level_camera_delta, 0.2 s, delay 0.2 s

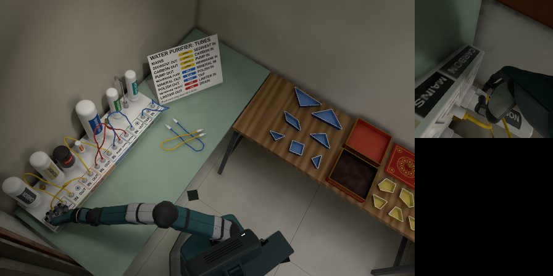R -536 1488 363, -69 31 66, -70 -2 -72, 2, tips 18 34 106, 19 57 108, 6 45 62. Base. Camera 1580, 10 89 45, 99 -11 0

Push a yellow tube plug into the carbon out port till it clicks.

R499503501500500500498t501515492i502484489m500500500 B500500500
